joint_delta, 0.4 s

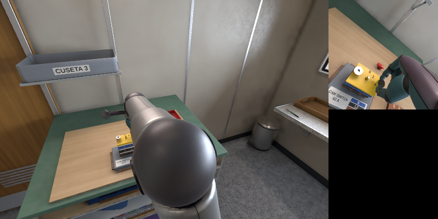R joints -40 18 -40 95 13 34 -3, 587 74 149, 0 0 -100, 100 0 0, 8, tips 15 29 124, 16 60 125, 6 44 63, -10 42 56, -22 41 51. Torso joints 599. Base. Camera 25 124 625, 79 -29 -55, -34 -94 0

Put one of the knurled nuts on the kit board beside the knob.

R512518507476511509495492t501509497i502488496m500501499r499501499l500500500 B500500500
